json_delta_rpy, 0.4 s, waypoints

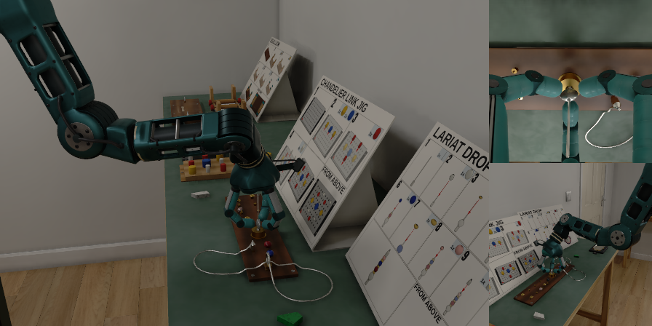R 509 -41 31, 9 1 -100, -50 -87 -5, 21, tips 0 -19 136, 16 9 136, -16 9 136. Camera 344 -913 505, 14 92 -35, 99 -16 -2

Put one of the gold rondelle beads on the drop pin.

{"arm": {"position": {"x": 1.6, "y": 9.9, "z": 70.0}, "rotation": {"roll": 0.0, "pitch": -0.1, "yaw": 0.1}, "thumb": {"thumb_x": 0.0, "thumb_y": 0.3, "thumb_z": 0.0}, "index": {"index_x": -0.9, "index_y": 0.2, "index_z": -0.1}, "middle": {"middle_x": -0.2, "middle_y": -0.2, "middle_z": -0.1}}}
